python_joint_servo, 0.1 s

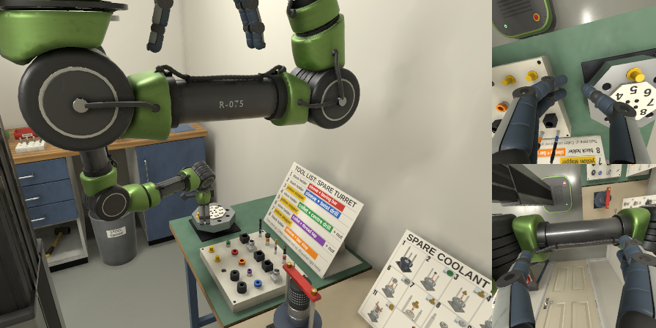R joints 0 79 129 0 111 0, 257 -223 1616, 0 0 -100, 100 0 0, 126, tips 0 -75 146, 12 74 147, -12 74 147. L joints 20 -3 93 -31 -69 -120, 439 399 912, -1 -5 -100, 29 96 -5, 20, tips 0 19 145, 12 -18 147, -12 -18 147. Torso joints 812. Base. Camera 85 -691 1639, 41 83 -39, 90 -44 0
right.servo_j([0.008, 1.382, 2.260, 0.006, 1.943, -0.003])
right.gripper.move(0.126)
right.move_thumb(0.000, -0.075, 0.146)
right.move_index(0.012, 0.074, 0.147)
right.move_middle(-0.012, 0.074, 0.147)
left.servo_j([0.345, -0.055, 1.624, -0.543, -1.197, -2.103])
left.gripper.move(0.020)
left.move_thumb(0.000, 0.019, 0.145)
left.move_index(0.012, -0.018, 0.147)
left.move_middle(-0.012, -0.018, 0.147)
torso.move(0.812)
base.move(0.000, 0.000, 0.000)

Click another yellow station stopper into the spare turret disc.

right.servo_j([0.008, 1.382, 2.260, 0.006, 1.944, -0.004])
left.servo_j([0.148, -0.109, 1.616, -0.645, -1.260, -1.860])
